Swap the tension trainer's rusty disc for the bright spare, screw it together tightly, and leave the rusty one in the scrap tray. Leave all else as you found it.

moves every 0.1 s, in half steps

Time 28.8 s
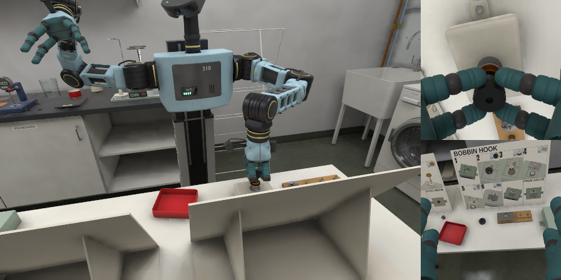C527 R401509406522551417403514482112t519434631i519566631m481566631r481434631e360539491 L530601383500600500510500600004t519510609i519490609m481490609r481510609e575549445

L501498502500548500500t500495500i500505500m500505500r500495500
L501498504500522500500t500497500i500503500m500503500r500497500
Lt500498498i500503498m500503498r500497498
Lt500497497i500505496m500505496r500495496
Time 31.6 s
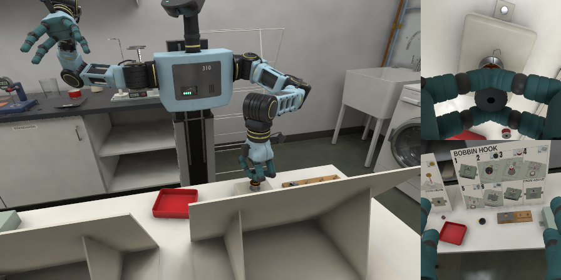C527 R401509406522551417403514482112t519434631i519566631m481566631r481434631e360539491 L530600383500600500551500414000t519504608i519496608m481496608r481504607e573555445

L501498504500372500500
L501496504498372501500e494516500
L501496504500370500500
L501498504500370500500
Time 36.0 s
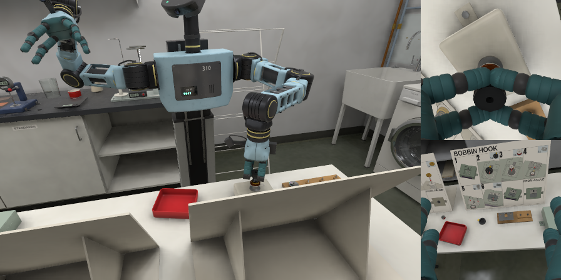C527 R401509406522551417403514482112t519434631i519566631m481566631r481434631e360539491 L530600383500600500531500595000t519506608i519494609m481495608r481504608e575548445

L501498504500476500500
L501498504500450500500t500497498
L501498504500420500500
L501498502498396501500i500505496m500504498r500497498
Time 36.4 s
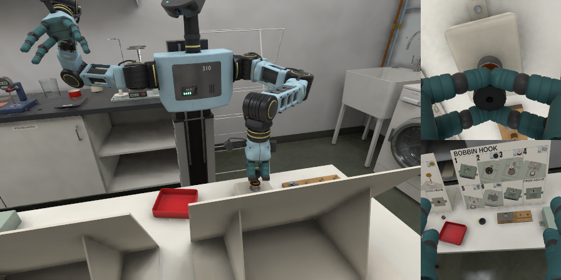C527 R401509406522551417403514482112t519434631i519566631m481566631r481434631e360539491 L530600383500600501497499600000t519506608i519494609m481495608r481503607e575549445

L501498502498382501500t500496498i500506496m500504497
L501498502498378501500r500496497
L501498504500378500500i500505496m500505496
L501498504500376500500i500505497m500505497
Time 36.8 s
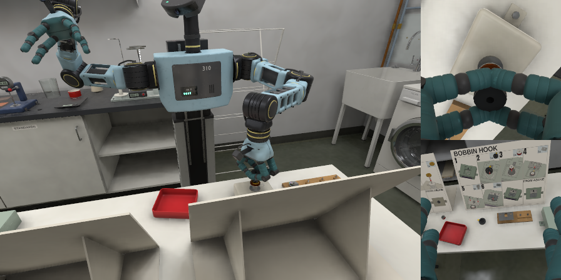C527 R401509406522551417403514482112t519434631i519566631m481566631r481434631e360539491 L530600383500600500429500570000t519504608i519496608m481496608r481503607e574549445

L501498504500376500500
L501498504500376500500e496512499
L501498504500378500500t500497498
L501498504499378498500
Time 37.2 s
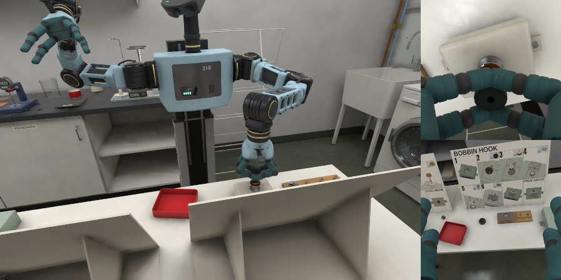C527 R401509406522551417403514482112t519434631i519566631m481566631r481434631e360539491 L530600383500600501400500501000t519504608i519496608m481496608r481503607e574551445

L501498504497376499500
L501498504497376499500
L501498504498376501500
L501498504500378500500
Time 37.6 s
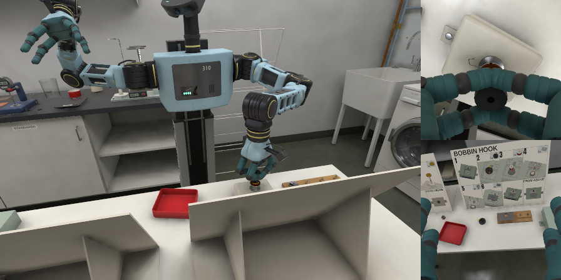C527 R401509406522551417403514482112t519434631i519566631m481566631r481434631e360539491 L530600383500600500428500431000t519504608i519496608m481496608r481503607e574552445

L501498504500378500500
L501498504500376500500
L501498504500376500500
L501500504500376500500
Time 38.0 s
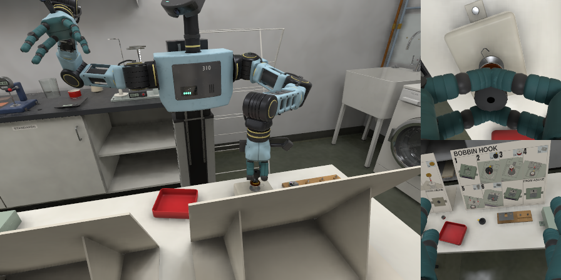C527 R401509406522551417403514482112t519434631i519566631m481566631r481434631e360539491 L530600383500600500487500401000t519504608i519496608m481496608r481503607e573554445

L501500504500378500500
L501498504500378500500e494516500
L501498504500378500500
L501500504500380500500
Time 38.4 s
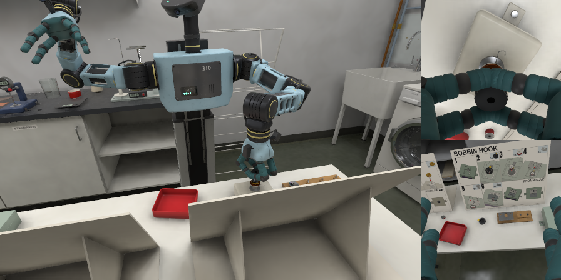C527 R401509406522551417403514482112t519434631i519566631m481566631r481434631e360539491 L530600383500600501567501426000t519504608i519496608m481497608r481503607e573556445

L501500504499396498500
L501498504499418498500
L501496504500450500500
L501492504
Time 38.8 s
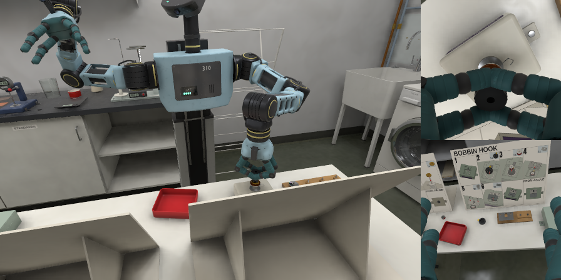C527 R401509406522551417403514482112t519434631i519566631m481566631r481434631e360539491 L530600383500600501593500462000t519504608i519496608m481496608r481503607e572558445

L501486504
L501482504
L501480504t500498499i500503498m500502498r500498499
L501480504
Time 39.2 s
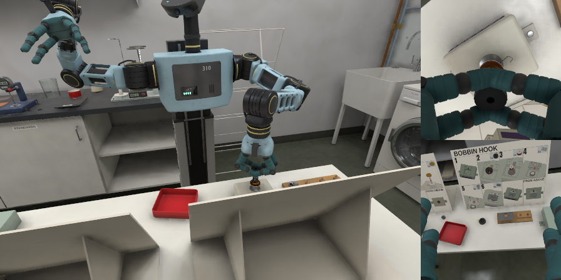C527 R401509406522551417403514482112t519434631i519566631m481566631r481434631e360539491 L530597383500600501593500464000t519504608i519496608m481496608r481503607e572557445

hold
hold
hold
L505486503500520500500
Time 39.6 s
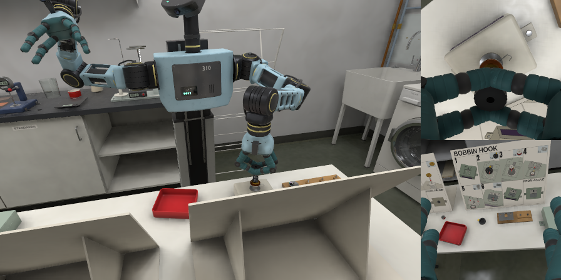C527 R401509406522551417403514482112t519434631i519566631m481566631r481434631e360539491 L530596383500600501593500464000t519504608i519496609m481496608r481503607e572556445

L513476506500544500500e514478504
L540474512498576501500e536470514
L568482520500598500500
L593490527500612500500m500503498r500497499
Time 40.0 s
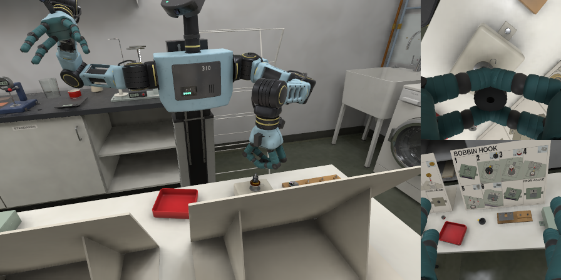C527 R401509406522551417403514482112t519434631i519566631m481566631r481434631e360539491 L538592385500600500566500425000t519504608i519496609m481496608r481503607e577552447

L607496531500616500500i500504497m500504498
L612502533500618500500r500497498
L612506533500618500500r500497498
L610510534502618499500
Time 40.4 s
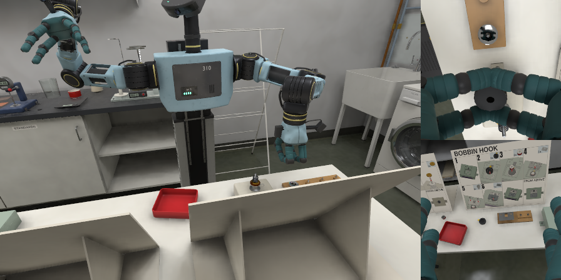C527 R401509406522551417403514482112t519434631i519566631m481566631r481434631e360539491 L557593390500600500498500400000t519504608i519496609m481496608r481503608e590551457

L607514532502618499500
L593522529499618498500
L573532523500618500500
L545538515500618500500
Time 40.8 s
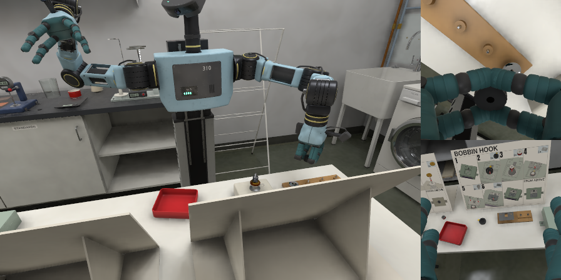C527 R401509406522551417403514482112t519434631i519566631m481566631r481434631e360539491 L572596395500600500439500421000t519504608i519496609m481496608r481503608e597551466

L521536508500614500500
L507522502499596498500
L501510502499574498500
L501502502500544500500
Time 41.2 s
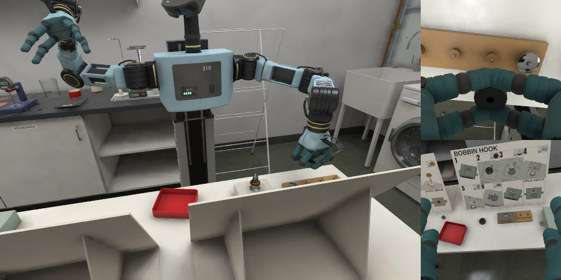C527 R401509406522551417403514482112t519434631i519566631m481566631r481434631e360539491 L575601395500600500403500475000t519504608i519496609m481496608r481503608e598552468

hold
L501498502
Li500502498m500502498r500498499
hold
hold
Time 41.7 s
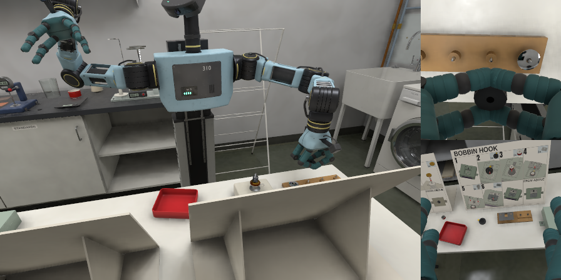C527 R401509406522551417403514482112t519434631i519566631m481566631r481434631e360539491 L575601395500600500402500480000t519504608i519496609m481496608r481503608e598551468

hold
L501514502
L501530497
L503546495
L502554493498502501500
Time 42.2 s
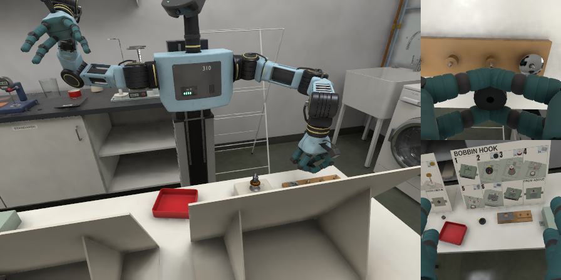C527 R401509406522551417403514482112t519434631i519566631m481566631r481434631e360539491 L575606395500600501402500480000t519504608i519496609m481496608r481503608e598553467

L503550495
L502542499i500504498m500503498
L503532501r500497498
L501528502i500503498r500498499
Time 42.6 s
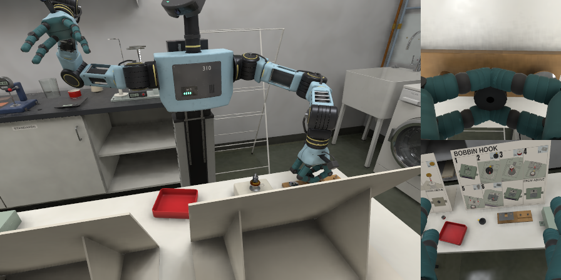C527 R401509406522551417403514482112t519434631i519566631m481566631r481434631e360539491 L575613394500600500402500481000t519504608i519496609m481496608r481503608e597556467

Lt500502500i500499499m500499499r500502500
Lt500508501i500493500m500493500r500508501
L501500502t500511501i500489500m500488501r500512501
Lt500511501i500489501m500488501r500512501
